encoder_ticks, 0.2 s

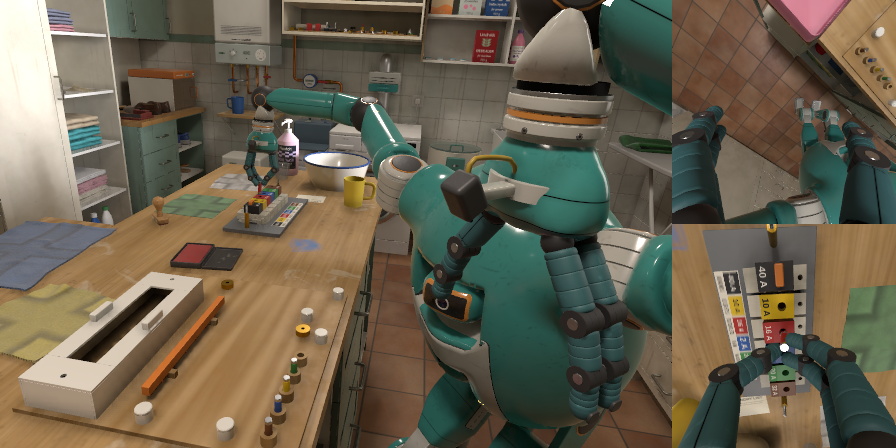R joints 107 135 -92 74 110 -90 0, 228 -739 116, 5 -1 -100, 79 -61 5, 0, tips 0 -11 145, 12 10 147, -12 4 145. L joints 148 94 -78 109 -53 115 -34, 369 295 292, 0 0 -100, 0 -100 0, 126, tips 0 75 145, 12 -74 147, -12 -74 147. Torso joints 390. Base. Camera 626 487 485, -44 -82 -36, -89 46 5
3268,3587,999,2887,3295,1029,2047,0,0,-11,145,12,10,147,-12,4,145,3733,3117,1157,3292,1447,3358,1659,126,0,75,145,12,-74,147,-12,-74,147,390,0,0,2048

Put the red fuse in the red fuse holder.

3269,3587,998,2888,3294,1030,2048,1,0,-7,144,12,5,145,-12,4,145,3733,3116,1156,3292,1447,3358,1659,126,0,75,145,12,-74,147,-12,-74,147,390,0,0,2048
